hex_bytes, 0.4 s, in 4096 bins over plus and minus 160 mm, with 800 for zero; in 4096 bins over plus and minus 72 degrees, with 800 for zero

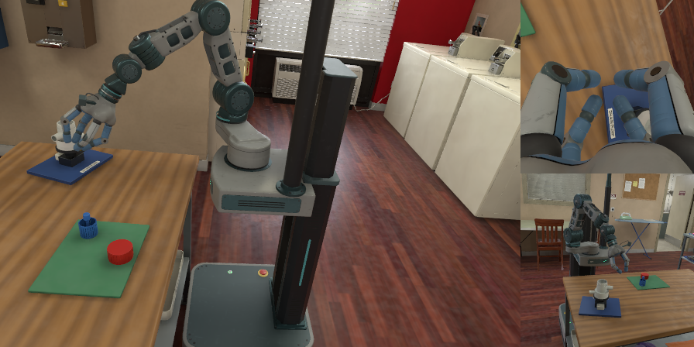R -485 497 972, -52 81 -28, -48 0 88, 30, tips 0 -25 156, 25 0 156, 0 25 156, -23 0 156. Base. Camera 671, 5 49 87, 99 -11 0

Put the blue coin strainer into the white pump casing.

69E2B18F98D07CF84CC5F80078782F8A88008568008AF85573680085A800800800
